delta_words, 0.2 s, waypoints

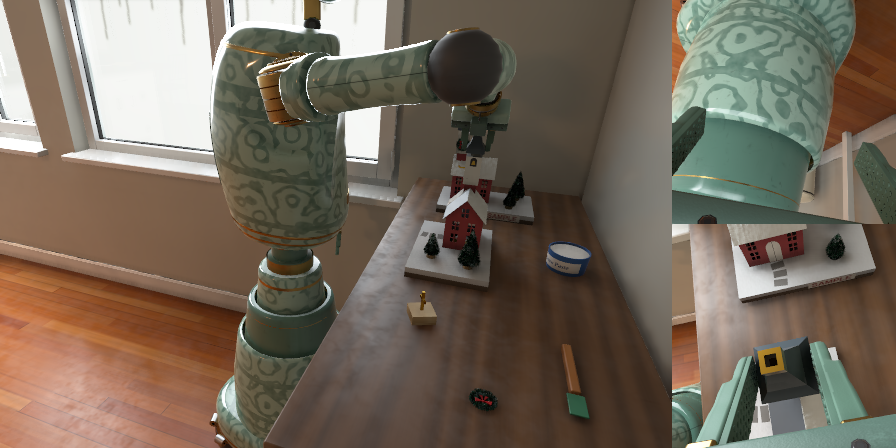R 321 234 960, 20 80 57, 94 -1 -33, 39. L -46 696 1309, -6 82 -57, 100 1 -9, 110. Base. Camera 1323, 1 41 91, 100 -1 0

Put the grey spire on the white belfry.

R down 5 close 6 B500500500
